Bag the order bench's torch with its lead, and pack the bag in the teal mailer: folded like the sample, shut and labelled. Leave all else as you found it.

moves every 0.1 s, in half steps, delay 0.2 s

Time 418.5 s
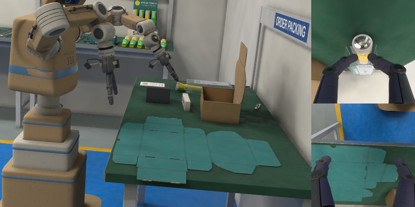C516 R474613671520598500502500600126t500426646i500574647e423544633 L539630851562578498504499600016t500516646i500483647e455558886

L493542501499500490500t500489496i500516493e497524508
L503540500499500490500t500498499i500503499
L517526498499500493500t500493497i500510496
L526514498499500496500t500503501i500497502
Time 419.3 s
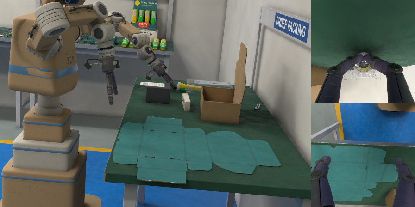C516 R474613671520598500502500600126t500426646i500574647e423544633 L540642851571571497504500600000t500509644i500494644e454567888

L533498497500500497500
L533498497
L533498497
L533496497
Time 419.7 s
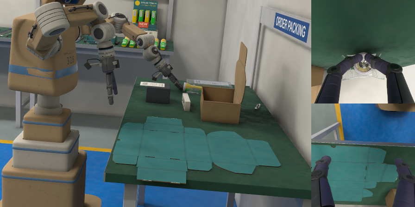C516 R474613671520598500502500600126t500426646i500574647e423544633 L548642850571570497504500600003t500511646i500491646e458568884

L527496497
L520496498
L510496499499500499500
hold
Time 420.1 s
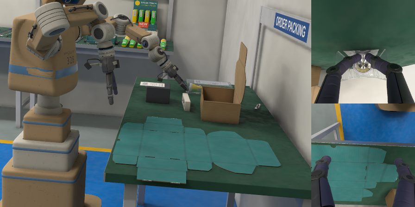C516 R474613671520598500502500600126t500426646i500574647e423544633 L555642849571570497504500600006t500512646i500489646e462569880

hold
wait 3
L497498503
hold
hold
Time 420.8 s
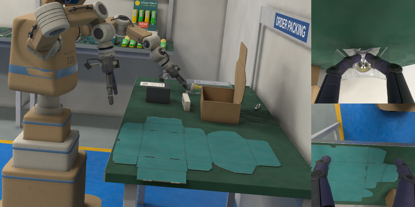C516 R474613671520598500502500600126t500426646i500574647e423544633 L557642849572570497504500600006t500512646i500489646e463569879

hold
L486488502501500501500
L470478503501500504500e491478508
L459468505500500508500
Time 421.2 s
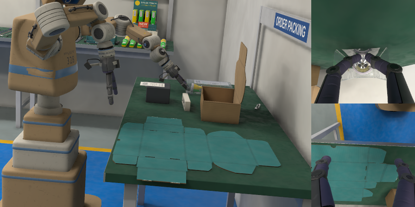C516 R474613671520598500502500600126t500426646i500574647e423544633 L556642849572570497504500600006t500512646i500489646e463569879

L450460505501500513500
L446444506502500517500
L446432503501500521500
L449424501500500524500
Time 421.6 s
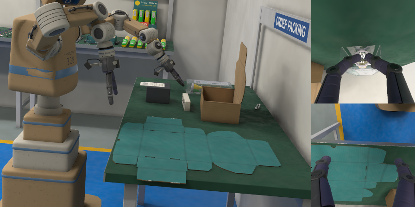C516 R474613671520598500502500600126t500426646i500574647e423544633 L547635850567575497504499600006t500512646i500489646e459563883

L451420496502500526500e492440483
L454420485502500526500e498436469
L456422475502500526500
L463438469502500523500
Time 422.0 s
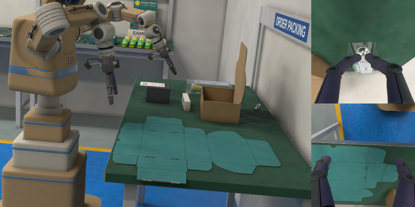C516 R474613671520598500502500600126t500426646i500574647e423544634 L536619850554584498505500600006t500512646i500489646e455552883

L473454471501500516500
L485472481500500508500
hold
L497498500
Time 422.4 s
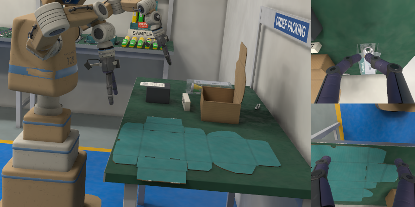C516 R474614671520598500502500600126t500426646i500574647e423544634 L529608844542591498505500600006t500512646i500489646e455542876

L497498500
hold
Lt500509503i500491503
Lt500527506i500471506
Lt500548504i500454504
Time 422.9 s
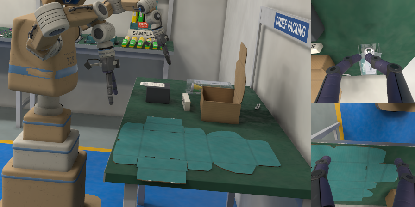C516 R474613671520598500502500600126t500426646i500574647e423544633 L529607844541591498505500600006t500512646i500489646e456541875

Lt500551498i500450499
Li500460494
Lt500520494
Lt500509496
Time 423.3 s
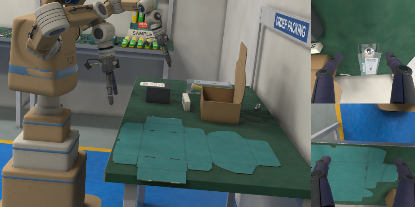C516 R474613671520598500502500600126t500426646i500574647e423544633 L529607844541591498505500600104t500562650i500442651e456541875

Lt500505498
L494496503500498500500t500495500i500504500
L473492512500496503500t500493500i500505500e487486507
L445486520500492503500t500494500i500505500e469480520
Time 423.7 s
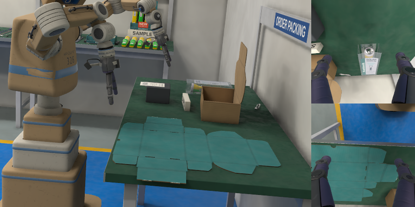C516 R474613671520598500502500600126t500426646i500574647e423544633 L529607844541591498505500600126t500576646i500426647e456541875

L420480528498488504500t500496500i500504500e452476533
L402478535500484506500t500497500i500504500e442476540
L398476540501482507500t500497500i500504500e436476537
L399478538500484508500t500497500i500504500e435480533
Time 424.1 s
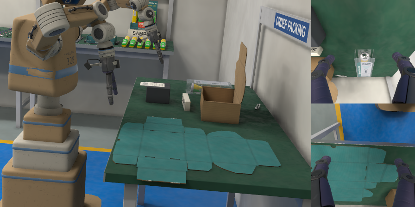C516 R474613671520598500502500600126t500426646i500574647e423544633 L516604848539592501497500600118t500568646i500433647e448538880

L412482532500486508500t500497500i500504500e446490527
L432484524500488506500t500497500i500504500e462496521
L461490514t500497500i500504500
L486496505t500497500i500504500
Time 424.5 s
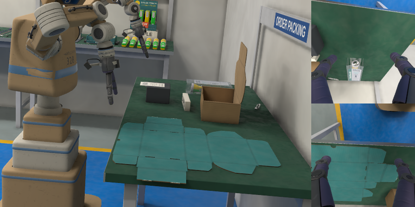C516 R473613671520598500502500600126t500426646i500574647e423544634 L496600856535593505486500599108t500563646i500438647e434534888

L496498501500500503500t500497500i500504500
Lt500497500i500504500
Lt500503500i500504500
Li500504500
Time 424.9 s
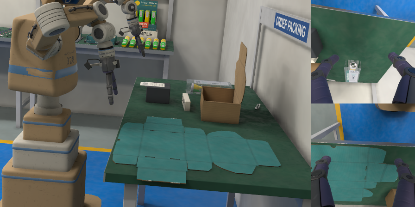C516 R474614671520598500502500600126t500426646i500574647e423544634 L493600857534594505484500599100t500560646i500443647e431534890

Li500504500
Li500504500
Li500504500 B500502497
Li500504500 B501506489
L499498501i500505500 B503511479
Li500505500 B505517469
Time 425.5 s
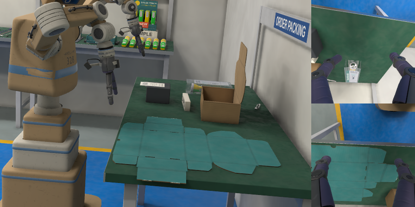C516 R473614671520598500503500600126t500426646i500574647e422544634 L493600857534594505485500599097t500563646i500449647e432534890

Li500505500 B507522459
Li500505498 B508527450
Li500505496 B510531442
Li500506493 B511535434
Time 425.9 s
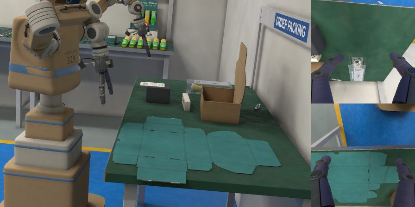C516 R467614671520598498512500599126t500426646i500574647e413544639 L504600854534594502494500600092t500563646i500454647e445534893

Li500505493 B512538428
Li500504493 B513540425
Li500504493 B514543421
Li500504493 B514543420
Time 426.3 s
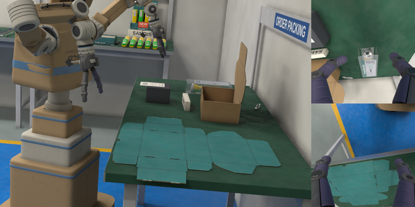C516 R453613673520598494530500595126t500426646i500574647e393544651 L524600846534594496513500599084t500563646i500462641e474534894

Li500504494 B513542421
Li500505497 B513542421
Li500505499 B513540425
B513538428
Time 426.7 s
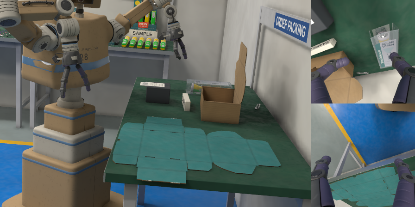C516 R436613680518598489552500585126t500426646i500574647e373544673 L546600830532594488536500593079t500563646i500467632e510534889

Li500506500 B511534435
Li500506500 B509531443
Li500506500 B508527450
Li500506500 B507523458
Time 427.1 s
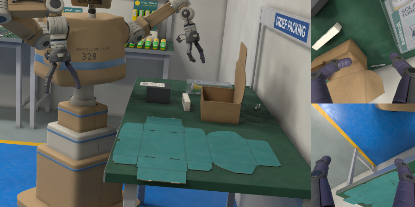C516 R423613688515598486569500572126t500426646i500574647e360544695 L563600812528594481555500583074t500563646i500472631e539534878

Li500506500 B505517469
Li500506500 B503511479
Li500506500 B501505490
Li500506500
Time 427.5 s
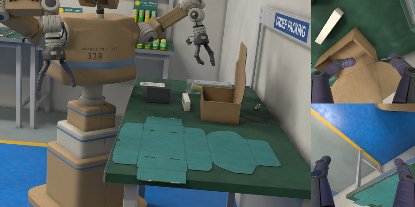C516 R416613695513598484578500563126t500426646i500574647e354544710 L571600800526594478566500576067t500563646i500479631e556534868

Li500506500
Li500506499
Li500506499
Li500506500
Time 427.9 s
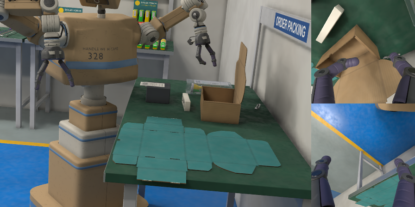C516 R415613696513598484579500561126t500426646i500574647e354544712 L571600798525594477567500574060t500563646i500486631e558534866

Li500505500
Li500505500
Lt500496500i500502498
Lt500500499i500501500
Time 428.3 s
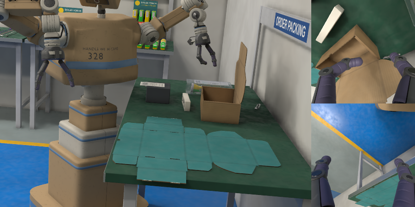C516 R415613696513598484579500561126t500426646i500574647e354544712 L571600798525594477567500574054t500563646i500493631e558534866

Lt500498500i500501500
Lt500499500
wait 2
Lt500501500
Lt500505500
Lt500500501i500505497
Lt500493502i500508495
Lt500489502i500509494
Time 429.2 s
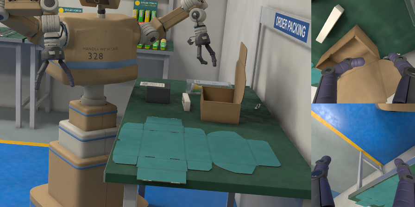C516 R415613696513598484579500561126t500426646i500574647e354544712 L571600798525594477567500574049t500561646i500496630e558534866

Li500506496
Lt500507498i500494504
Lt500508498
hold
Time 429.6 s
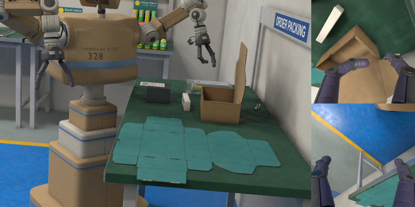C516 R415613696513598484579500561126t500426646i500574647e354544712 L571600798525594477567500574033t500553648i500504625e558534866

Lt500503499
Lt500503500
hold
Lt500504500i500501499
